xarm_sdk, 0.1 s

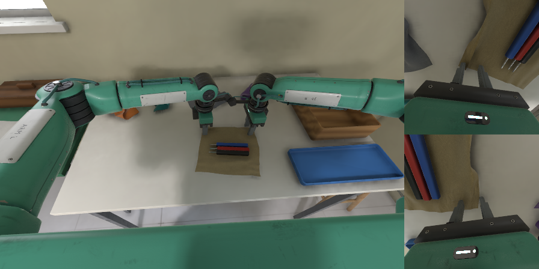R 567 -223 19, 0 0 -100, 100 6 0, 38. L 572 -35 22, -1 0 -100, -100 -7 1, 31. Head -3 53. Camera 131 -5 571, 60 -3 -80, -5 -100 0
right.set_servo_cartesian([566.8, -222.8, 18.8, -179.9, -0.2, 93.6])
right.set_gripper_position(291)
left.set_servo_cartesian([571.9, -35.2, 21.8, 179.7, 0.2, -85.9])
left.set_gripper_position(243)
head.move(-2.8, 52.9)

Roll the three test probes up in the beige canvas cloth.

right.set_servo_cartesian([561.8, -223.3, 43.6, -180.0, -0.1, 93.6])
left.set_servo_cartesian([566.9, -35.8, 46.8, 179.8, 0.2, -85.9])
